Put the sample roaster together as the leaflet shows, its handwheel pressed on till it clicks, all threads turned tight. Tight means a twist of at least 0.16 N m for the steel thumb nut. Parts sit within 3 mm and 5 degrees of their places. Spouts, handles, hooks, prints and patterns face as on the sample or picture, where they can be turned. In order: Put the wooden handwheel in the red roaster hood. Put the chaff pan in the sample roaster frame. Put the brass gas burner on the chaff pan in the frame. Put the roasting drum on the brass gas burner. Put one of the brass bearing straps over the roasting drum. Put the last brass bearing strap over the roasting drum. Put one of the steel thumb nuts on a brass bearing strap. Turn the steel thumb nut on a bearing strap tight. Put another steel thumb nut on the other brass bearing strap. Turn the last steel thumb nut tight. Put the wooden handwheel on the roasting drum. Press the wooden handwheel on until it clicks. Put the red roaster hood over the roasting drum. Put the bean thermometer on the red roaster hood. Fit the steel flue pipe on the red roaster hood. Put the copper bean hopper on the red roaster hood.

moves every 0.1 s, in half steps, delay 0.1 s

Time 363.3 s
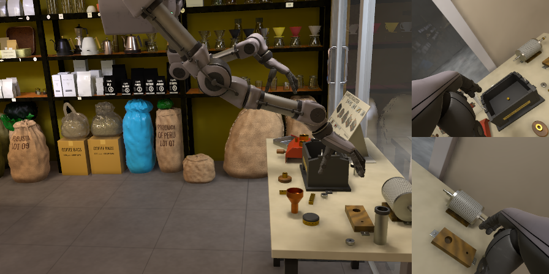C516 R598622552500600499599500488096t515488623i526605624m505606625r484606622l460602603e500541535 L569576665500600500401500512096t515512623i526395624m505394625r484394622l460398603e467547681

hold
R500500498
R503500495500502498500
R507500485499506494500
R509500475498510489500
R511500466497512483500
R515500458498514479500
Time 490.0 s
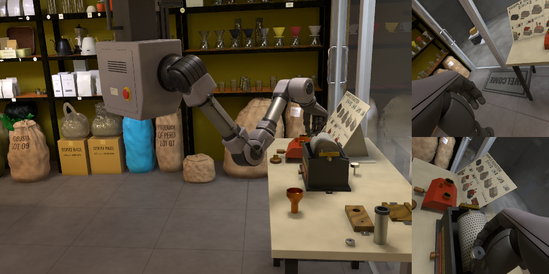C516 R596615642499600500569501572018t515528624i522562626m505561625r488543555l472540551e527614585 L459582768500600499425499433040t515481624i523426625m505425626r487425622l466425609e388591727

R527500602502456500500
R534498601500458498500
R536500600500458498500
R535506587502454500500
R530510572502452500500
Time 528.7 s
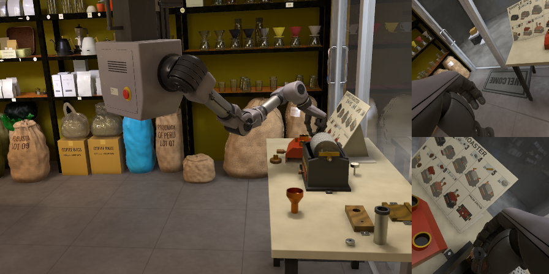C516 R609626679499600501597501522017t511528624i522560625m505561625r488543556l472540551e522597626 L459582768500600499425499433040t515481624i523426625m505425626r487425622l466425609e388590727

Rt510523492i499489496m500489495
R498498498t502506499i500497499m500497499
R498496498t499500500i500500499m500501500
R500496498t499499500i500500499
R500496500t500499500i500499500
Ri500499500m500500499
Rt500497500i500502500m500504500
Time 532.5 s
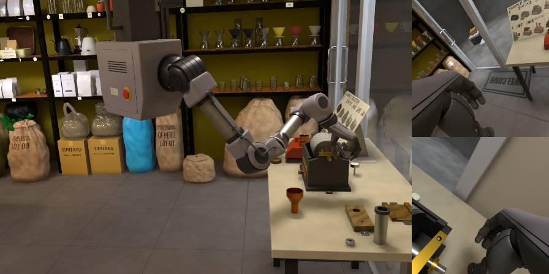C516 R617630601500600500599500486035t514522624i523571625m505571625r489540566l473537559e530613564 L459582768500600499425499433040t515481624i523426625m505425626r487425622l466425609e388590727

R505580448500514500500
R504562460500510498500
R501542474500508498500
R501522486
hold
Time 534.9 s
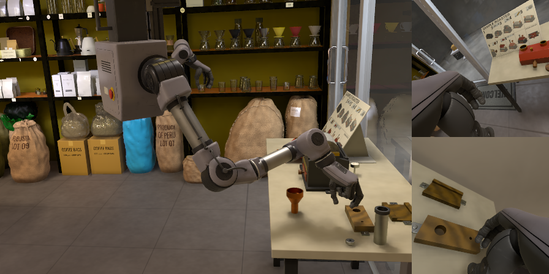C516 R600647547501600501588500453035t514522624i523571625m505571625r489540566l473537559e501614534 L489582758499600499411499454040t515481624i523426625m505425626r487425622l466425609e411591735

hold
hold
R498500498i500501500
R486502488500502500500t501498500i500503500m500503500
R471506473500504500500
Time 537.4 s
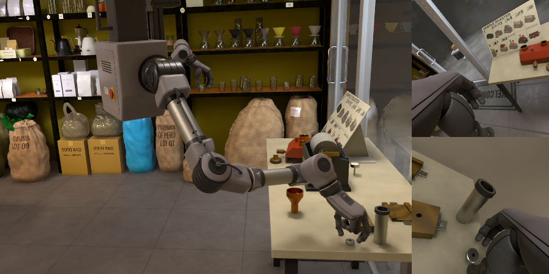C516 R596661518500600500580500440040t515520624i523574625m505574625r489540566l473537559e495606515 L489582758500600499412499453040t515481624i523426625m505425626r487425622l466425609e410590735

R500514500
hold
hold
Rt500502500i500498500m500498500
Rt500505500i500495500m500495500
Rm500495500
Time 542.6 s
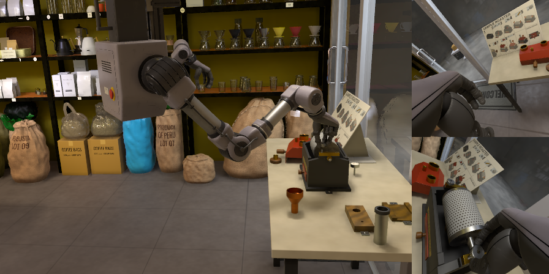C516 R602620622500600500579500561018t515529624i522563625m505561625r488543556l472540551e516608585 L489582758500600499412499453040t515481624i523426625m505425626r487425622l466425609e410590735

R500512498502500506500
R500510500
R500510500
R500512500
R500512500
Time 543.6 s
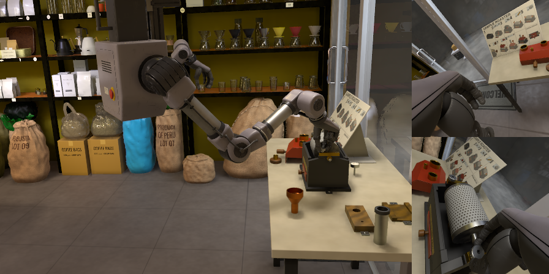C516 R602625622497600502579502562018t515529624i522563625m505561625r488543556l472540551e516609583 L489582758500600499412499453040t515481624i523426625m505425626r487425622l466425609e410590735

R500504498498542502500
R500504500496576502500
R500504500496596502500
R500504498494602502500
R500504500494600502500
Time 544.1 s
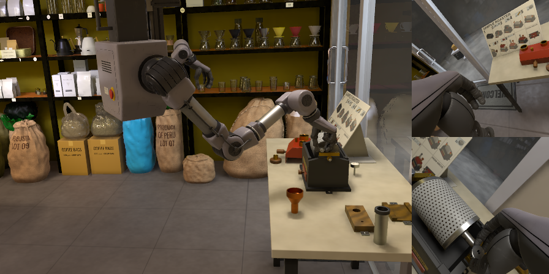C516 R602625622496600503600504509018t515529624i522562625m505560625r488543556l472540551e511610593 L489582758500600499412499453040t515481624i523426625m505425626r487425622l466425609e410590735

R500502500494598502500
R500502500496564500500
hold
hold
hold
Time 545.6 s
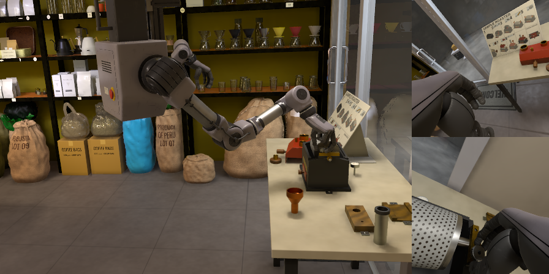C516 R602625622496600502588504454027t514524624i522566625m505565625r488542556l472540551e511604604 L489582758500600499412499453040t515481624i523426625m505425626r487425622l466425609e410590735

Rt501500500r500498506l500499505
Rt501501500r500500505l500499504
Rl500499504
Rt500501500
Rr500500501
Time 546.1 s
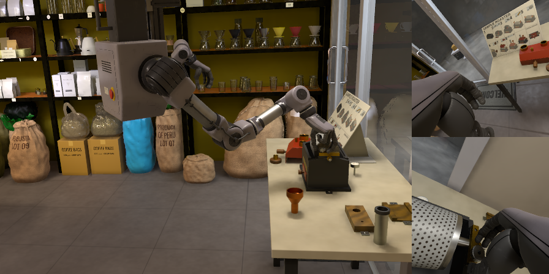C516 R602625622496600502588504454035t515522624i523571625m505572625r489540565l473538558e511604604 L489582758500600499412499453040t515481624i523426625m505425626r487425622l466425609e410590735

hold
hold
R516500507498500496500
R534500513496500492500
R540500505
R536498491
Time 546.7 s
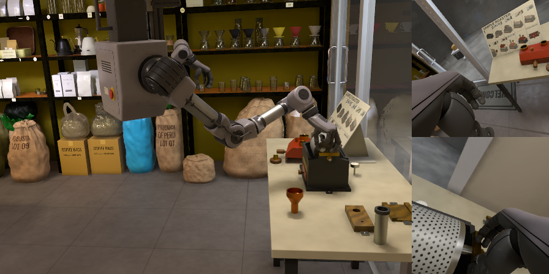C516 R607626623499600500589500454036t515520625i523571625m505572625r489540566l473538559e513602605 L489582758500600499412499453040t515481624i523426625m505425626r487425622l466425609e410590735

R527498477t500503500
R519500469
R505500466t497504499
R491500466
R477502473500500500500t496500499
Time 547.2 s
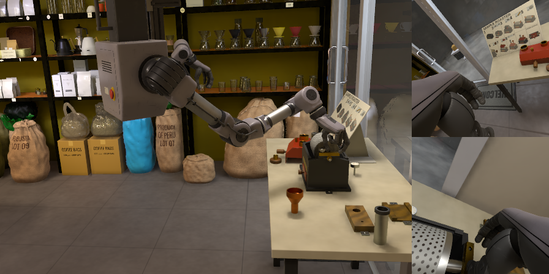C516 R612625617500600500588500453031t517525624i523571625m505572625r489540566l473538559e517600601 L489582758500600499412499453040t515481624i523426625m505425626r487425622l466425609e410590735

R469504485t497498500
R466502501t498497500
R470500515t499496501
R481500525
R491500530t501496501
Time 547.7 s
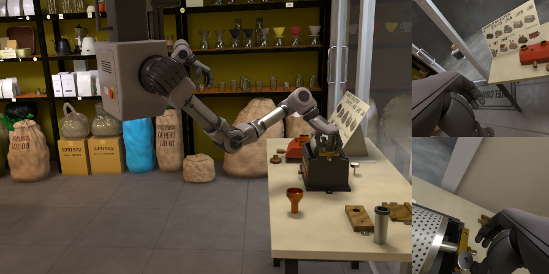C516 R605625616500600500588500453033t512524624i523571625m505572625r489540566l473538559e512605600 L489582758500600499412499453040t515481624i523426625m505425626r487425622l466425609e410590735

R505500532t503497501
R519498529t504499501
R529498519t505502500
R534498505t505505500
R532498489t503507499
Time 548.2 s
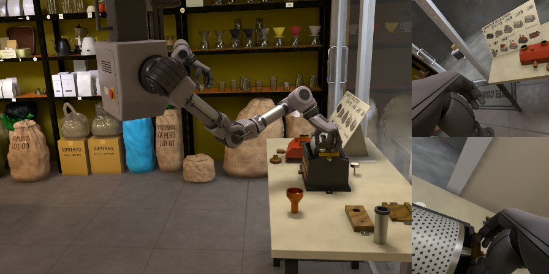C516 R608626623500600500588500453040t515516625i523571625m505572625r489540566l473538559e513602604 L489582758500600499412499453040t515481624i523426625m505425626r487425622l466425609e410590735

R525498477t501508499
R513500470t499507499
R501500466t498505499
R485502468t496502499
R475504477t496500500
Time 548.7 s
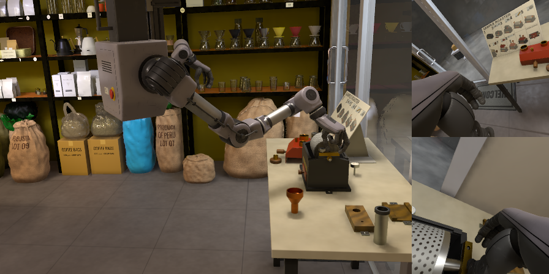C516 R612625616500600500588500453030t518526624i523571625m505572625r489540566l473538559e517600601 L489582758500600499412499453040t515481624i523426625m505425626r487425622l466425609e410590735

R470502493t497497500
R468500505t498496501
R475500519t499495501
R483500529t500494501
R497500534t502495501
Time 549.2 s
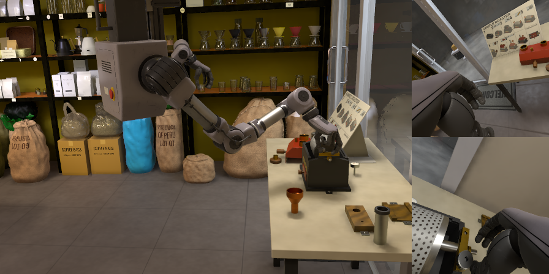C516 R604625616500600500588500453032t512525624i523571625m505572625r489540566l473538559e511605600 L489582758500600499412499453040t515481624i523426625m505425626r487425622l466425609e410590735

R511500534t504496501
R525498525
R532498513t504503500
R534498497t503505499
R530498485t502507499
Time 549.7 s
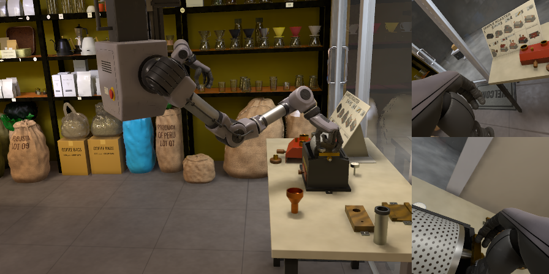C516 R608626623500600500588500453040t516516625i523571625m505572625r489540566l473538559e514601604 L489582758500600499412499453040t515481624i523426625m505425626r487425622l466425609e410590735

R519498473t500507499
R509500468t499506499
R493502466t497504499
R481502471t496501500
R471502483
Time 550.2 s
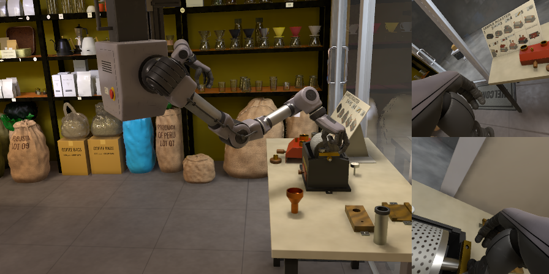C516 R611625616500600500588500453030t517527623i523571625m505572625r489540566l473538559e517601600 L489582758500600499412499453040t515481624i523426625m505425626r487425622l466425609e410590735

R468502497t497497501
R470502513
R477502523t499495501
R489500530t501495501
R501500534t503495501
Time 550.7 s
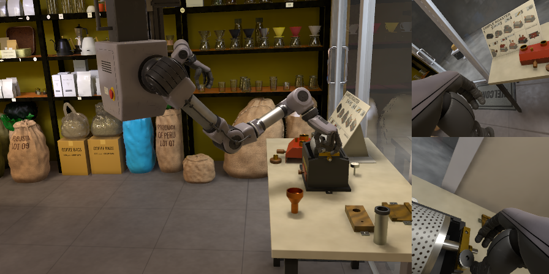C516 R604626617500600500588500453032t511524624i523571625m505572625r489540566l473538559e511605600 L489582758500600499412499453040t515481624i523426625m505425626r487425622l466425609e410590735

R517498531
R527498523t505501500
R534498509t505504499
R534498493t503506499
R527498479t502507499
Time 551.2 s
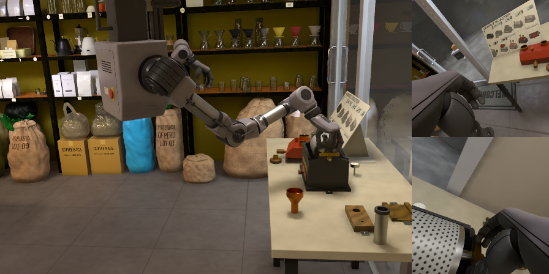C516 R609626623500600500588500453039t517517625i523571625m505572625r489540566l473538559e514601604 L489582758500600499412499453040t515481624i523426625m505425626r487425622l466425609e410590735

R517498471t499507499
R503498466
R489500466t496503500
R477504477t496500500
R470502489
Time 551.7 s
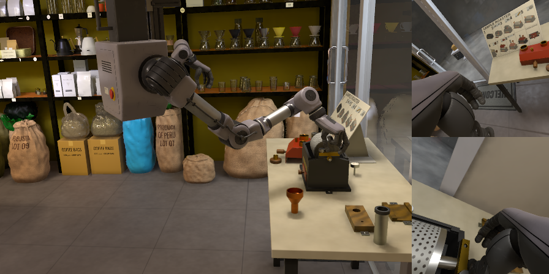C516 R610625615500600500588500453031t516526624i523571625m505572625r489540566l473538559e516602600 L489582758500600499412499453040t515481624i523426625m505425626r487425622l466425609e410590735

R470500505t498497500
R473500517t499496501
R481502527t500494501
R493502532t501494501
R509500534t503495501
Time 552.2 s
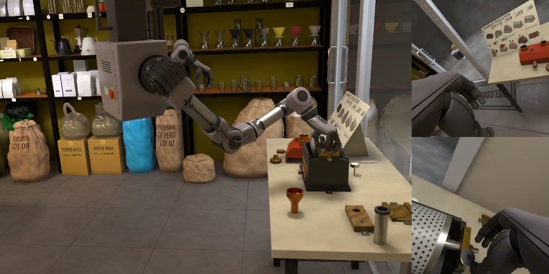C516 R604626618500600500588500453034t511523624i523571625m505572625r489540566l473538559e511605601 L489582758500600499412499453040t515481624i523426625m505425626r487425622l466425609e410590735

R519498529t505499500
R517496517t505502500
Rt504505500
Rt502505500
Rt501505500
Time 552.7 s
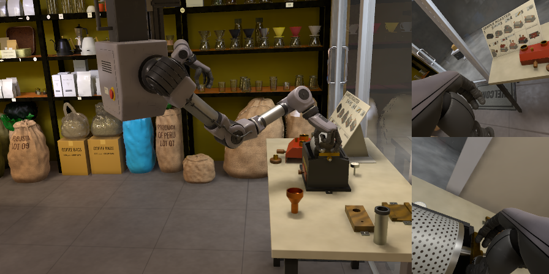C516 R606625623500600500588500453038t517519625i523571625m505572625r489540566l473538559e513602604 L489582758500600499412499453040t515481624i523426625m505425626r487425622l466425609e410590735

R504500500
R516500497t499505499
R528500495t499505499
R530500487t498506499
R523500475
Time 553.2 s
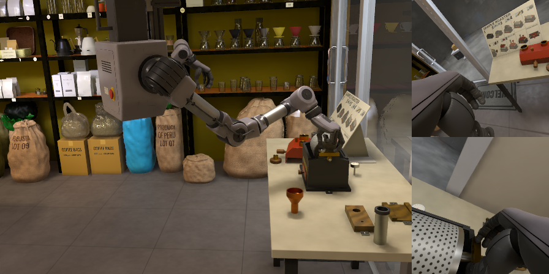C516 R610625622500600500588500453035t517521625i523571625m505572625r489540566l473538559e515600604 L489581758500600499412499453040t515481624i523426625m505425626r487425622l466425609e410590735

R509500468t497504499
R495500468
R483502475t498499500
R475502483500496500500t499497500
R472500499500478500500t500496501
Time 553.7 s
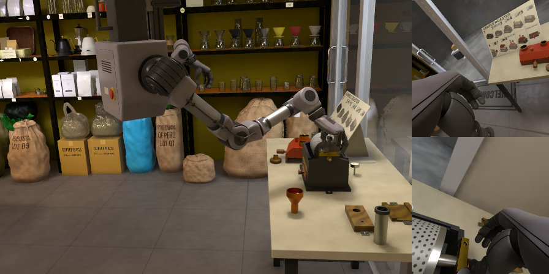C516 R610625615500600500588500453030t515526624i523571625m505572625r489540566l473538559e516602599 L489582758500600499412499453040t515481624i523426625m505425626r487425622l466425609e410590735

R471500517500458500500t500495501
R471504535500446500500t501495501
R473504543500438500500
R483502531500424502500t503497500
R494500510500414502500t501500500
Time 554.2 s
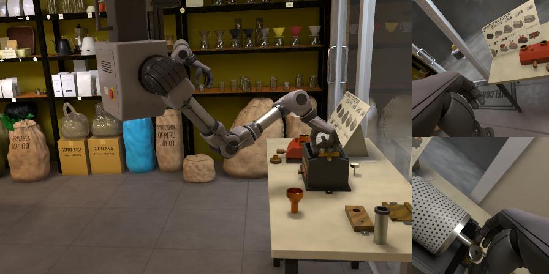C516 R602626622500600500600500498035t515521625i523571625m505572625r489540566l473538559e508609598 L489582758500600499412499453040t515481624i523426625m505425626r487425622l466425609e410590735

R502500496500410500500t500501500
R502498498502414500500
R500498500502446500500
hold
hold
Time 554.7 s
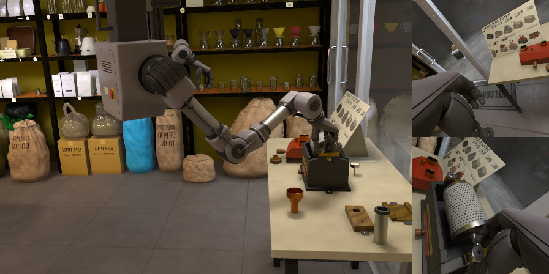C516 R602626622501600499580500560035t515522624i523571625m505572625r489540566l473538559e513610585 L489582758500600499412499453040t515481624i523426625m505425626r487425622l466425609e410590735

hold
hold
hold
R500500498
hold
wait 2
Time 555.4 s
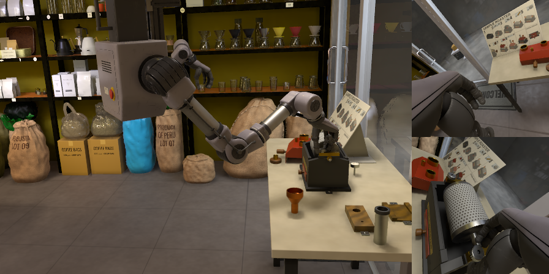C516 R602626622500600500580500560035t515522624i523571625m505572625r489540566l473538559e514610584 L489582758500600499412499453040t515481624i523426625m505425626r487425622l466425609e410590735

Rt500504500i500497500m500498501
Rt500505500i500495500m500496501
Rt500505500m500496500
R502500500t500505500i500495500m500494500
Rt500504500i500495500m500494500
R500500500t500499500i500495500m500495500
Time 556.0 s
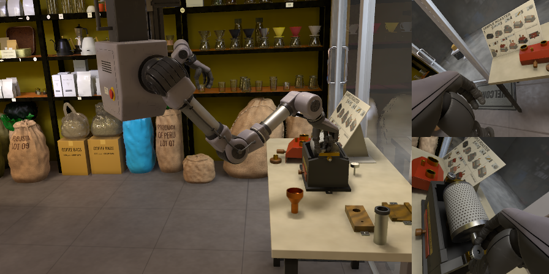C516 R602626622500600500580500560024t515527625i522565625m505566625r489540566l473538559e514610584 L489582758500600499412499453040t515481624i523426625m505425626r487425622l466425609e410590735

Rt500499500i500499500m500494500
Rm500494500
Rm500497500
Rt501514496i499492498m500495497r500500499l500500499
Rt502527491i499486496m500489494r500500497l500500498
Rt503535486i499482494m500484492l500500497
Rt504533487m500485492r500500497
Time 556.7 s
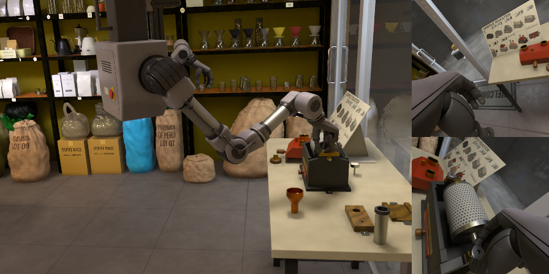C516 R602626622500600500580500560018t515529624i522563625m505560625r489540564l473538558e514610584 L489582758500600499412499453040t515481624i523426625m505425626r487425622l466425609e410590735

Rt503526491i499486495m500487494r500500497l500500498
Rt503523492m500489494l500500498
Rm500489495r500500497l500500498
Ri499487496l500500498
R500500500500512500500r500501497l500501498
R500500500500534500500
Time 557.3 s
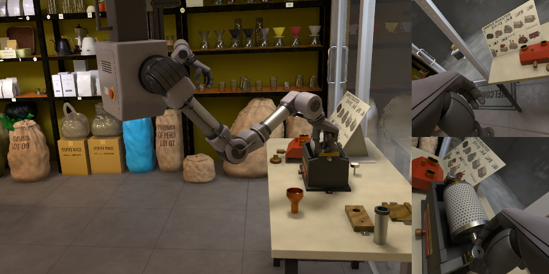C516 R602626622500600500580500560017t514529624i522563625m505560625r489540559l473538554e514610584 L489582758500600499412499453040t515481624i523426625m505425626r487425622l466425609e410590735

R500500500500550500500
R500500500500554500500t504525491i499485495m500489495r500501498l500501498
R500500500498554500500t505529489i499484494m500487494
R502500502498556500500t506532487i499482493m500486493r500501499
R502500502500556500500t506533486m500485493r500501499l500501499
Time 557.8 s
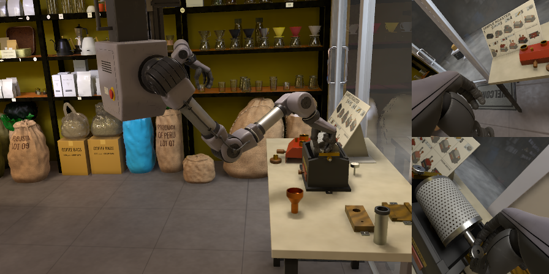C516 R602626621500600500598500522017t514529624i522563626m505559625r488542556l472539551e509611593 L489582758500600499412499453040t515481624i523426625m505425626r487425622l466425609e410590735

R502500500500554500500m500486493
R502500500500556500500
R502500502498556500500
R502500502498556500500
R502500502500556500500
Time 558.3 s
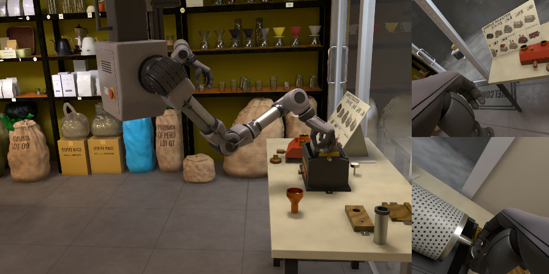C516 R602626621500600500595500470016t514529624i522562625m505558625r488543555l472540550e508607601 L489582758500600499412499453040t515481624i523426625m505425626r487425622l466425609e410590735

R502500500500554500500
R504500500500554500500
R504500500500556500500
R504500500500556500500
R504500500498542500500
